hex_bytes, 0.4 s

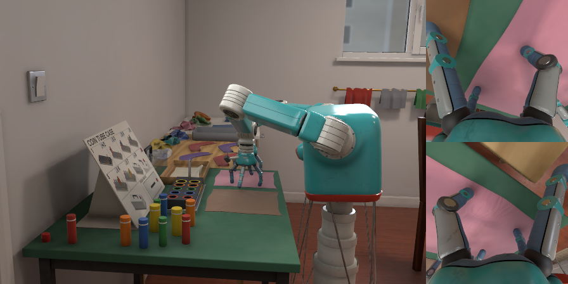R 161 469 1790, 0 100 0, 94 0 -34, 100, tips 0 -56 123, 95 0 110, 0 57 123, -96 0 109. L 139 469 1600, 1 100 0, -94 1 33, 99, tips 0 56 123, 96 0 109, 0 -56 123, -97 0 108. Base. Camera 481, 0 19 98, 100 -1 0

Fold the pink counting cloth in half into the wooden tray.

8018038037F17FE8003288007F47FE8008008008008117FD8008008007FF7FC80080080080030780080B7FD8008008008007E9807800800800800800800
